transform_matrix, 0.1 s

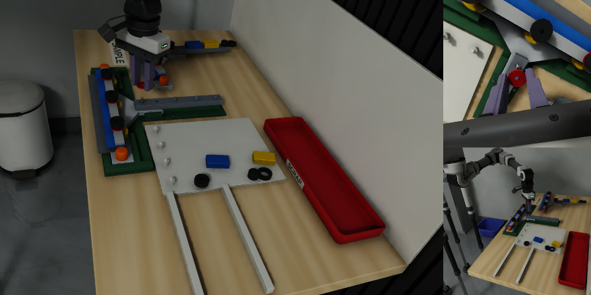R 622 147 81, 0 -1 -100, -67 74 -1, 26. Base. Camera 512 -601 536, 31 71 -64, 95 -29 15
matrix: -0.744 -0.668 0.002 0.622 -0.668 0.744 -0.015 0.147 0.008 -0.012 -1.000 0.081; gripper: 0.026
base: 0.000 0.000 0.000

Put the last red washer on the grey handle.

matrix: -0.744 -0.669 0.003 0.622 -0.669 0.744 -0.015 0.147 0.008 -0.014 -1.000 0.059; gripper: 0.019
